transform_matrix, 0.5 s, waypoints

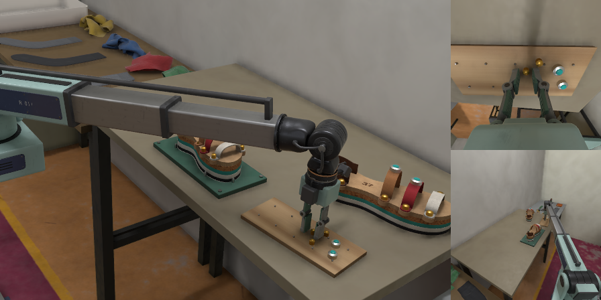R 505 -815 29, 0 0 -100, 17 -98 0, 24. Base. Camera -331 -1505 795, 56 68 -48, 80 -60 7
matrix: 0.985 0.175 0.003 0.505 0.175 -0.985 0.001 -0.815 0.003 0.000 -1.000 0.029; gripper: 0.024
base: 0.000 0.000 0.000

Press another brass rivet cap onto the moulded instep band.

matrix: 0.985 0.174 -0.004 0.506 0.174 -0.985 0.005 -0.815 -0.003 -0.005 -1.000 0.029; gripper: 0.000
